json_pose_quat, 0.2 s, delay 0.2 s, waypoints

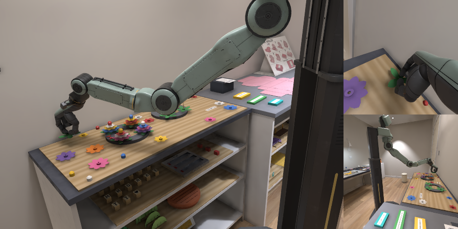R 835 -197 51, 0 0 -100, 89 -47 0, 1, tips 22 41 129, 25 69 131, 8 53 76, -13 50 68. Base. Camera 324 800 514, 6 -93 -37, -100 -4 -6
{"arm": {"position": [0.835, -0.197, 0.051], "rotation": [0.002, 0.856, 0.517, 0.002], "gripper": 0.001, "thumb": [0.022, 0.041, 0.129], "index": [0.025, 0.069, 0.131], "middle": [0.008, 0.053, 0.076], "ring": [-0.013, 0.050, 0.068]}, "base": [0.000, 0.000, 0.000]}

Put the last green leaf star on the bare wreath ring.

{"arm": {"position": [0.768, -0.258, 0.087], "rotation": [0.000, 0.887, 0.461, 0.000], "gripper": 0.000, "thumb": [0.022, 0.046, 0.126], "index": [0.026, 0.063, 0.128], "middle": [0.008, 0.054, 0.076], "ring": [-0.013, 0.052, 0.068]}, "base": [0.000, 0.000, 0.001]}
